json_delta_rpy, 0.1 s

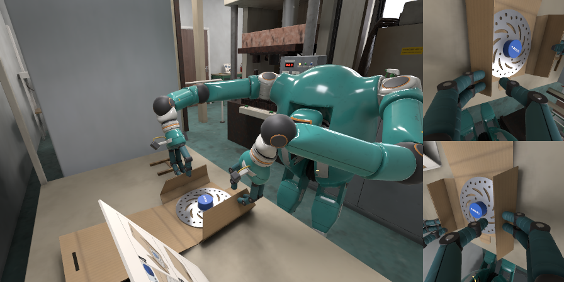R 579 -197 91, 4 46 -89, -8 -88 -46, 25, tips 0 -18 145, 12 23 147, -12 23 147. L 537 -2 92, -4 -47 -88, -9 -88 47, 24, tips 0 19 145, 12 -23 147, -12 -22 147. Base. Camera 932 314 447, -63 -68 -37, -72 69 -3

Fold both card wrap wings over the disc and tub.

{"right": {"position": {"x": 1.0, "y": 5.8, "z": -0.8}, "grip": 0.45, "thumb": {"thumb_x": 0.0, "thumb_y": -4.9, "thumb_z": 0.0}, "index": {"index_x": 0.0, "index_y": 7.4, "index_z": -0.5}, "middle": {"middle_x": 0.0, "middle_y": 7.1, "middle_z": -0.5}}, "left": {"position": {"x": -1.0, "y": -6.2, "z": -1.0}, "grip": 0.42, "thumb": {"thumb_x": 0.0, "thumb_y": 5.3, "thumb_z": 0.5}, "index": {"index_x": 0.0, "index_y": -4.4, "index_z": 0.0}, "middle": {"middle_x": 0.0, "middle_y": -6.5, "middle_z": 0.2}}}
